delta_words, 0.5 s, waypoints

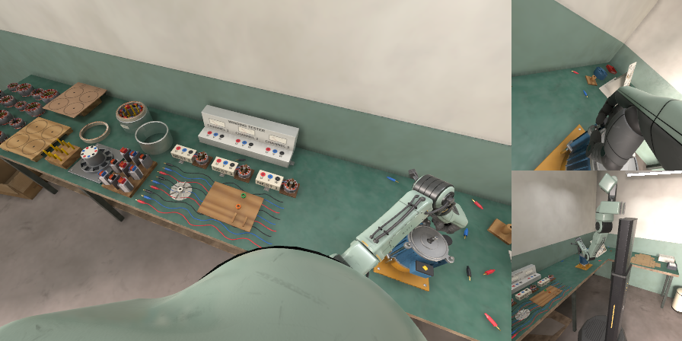R 589 737 309, 3 100 -1, 100 -4 -8, 5, tips 23 39 128, 24 74 130, 8 52 90, -13 49 80. Base. Head 19 54. Camera 923, 0 81 58, 100 0 0

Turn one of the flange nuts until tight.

R right 4 down 4 away 2 tipaway 1 ccw 19 tipright 1 open 1t501500500i500500500m500500499r500500499 B500500500 E499500
